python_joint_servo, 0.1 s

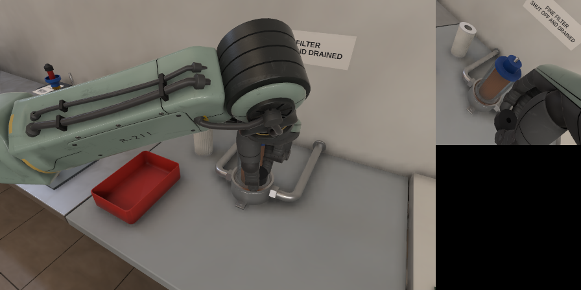R joints 76 9 98 35 -91 -64, 315 -415 188, 1 0 -100, 99 -10 1, 28, tips 18 32 148, 31 79 149, 7 79 150, -13 51 68. Torso joints 839. Camera -37 -446 504, 78 22 -59, 26 -97 -2
arm.servo_j([1.320, 0.150, 1.707, 0.608, -1.594, -1.117])
arm.gripper.move(0.028)
arm.move_thumb(0.018, 0.032, 0.148)
arm.move_index(0.031, 0.079, 0.149)
arm.move_middle(0.007, 0.079, 0.150)
arm.move_ring(-0.013, 0.051, 0.068)
torso.move(0.839)

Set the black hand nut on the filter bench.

arm.servo_j([1.328, 0.100, 1.633, 0.578, -1.429, -1.094])
arm.gripper.move(0.013)
arm.move_thumb(0.023, 0.064, 0.137)
arm.move_index(0.029, 0.063, 0.144)
arm.move_middle(0.007, 0.063, 0.143)
arm.move_ring(-0.013, 0.050, 0.068)
